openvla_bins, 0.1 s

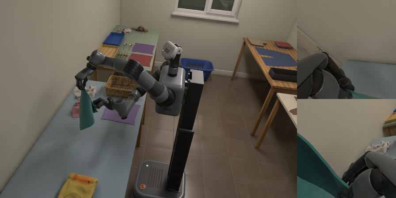R -396 57 1689, -90 44 0, -28 -57 77, 9, tips 17 33 124, 25 59 125, 6 57 125, -14 59 121. L -429 -76 1542, -14 85 51, 69 -29 67, 0, tips 12 -37 123, 23 -47 124, 6 -53 126, -13 -48 121. Base. Camera 2098, 9 -82 -57

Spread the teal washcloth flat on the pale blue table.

128 129 127 128 128 128 0 128 129 128 128 127 128 128 126 128 128 126 128 128 128 128 128 128 128 0 128 128 128 128 128 128 128 128 128 128 128 128 128 128 128
